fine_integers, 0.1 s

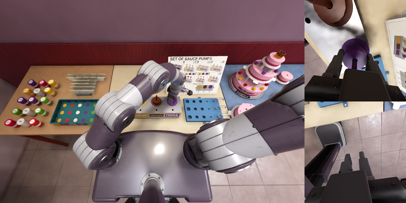R 139 -414 317, 0 0 -100, 0 -100 0, 21. L 416 -141 144, -1 0 -100, 84 -54 -1, 54. Base. Head 0 62. Camera 6 -3 881, 47 0 -88, 0 -100 0
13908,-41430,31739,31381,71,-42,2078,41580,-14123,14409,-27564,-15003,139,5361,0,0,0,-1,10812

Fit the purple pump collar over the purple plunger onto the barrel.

13890,-41391,31751,31371,71,-41,2078,41561,-14117,13918,-27589,-15015,127,4914,0,3,0,5,10812
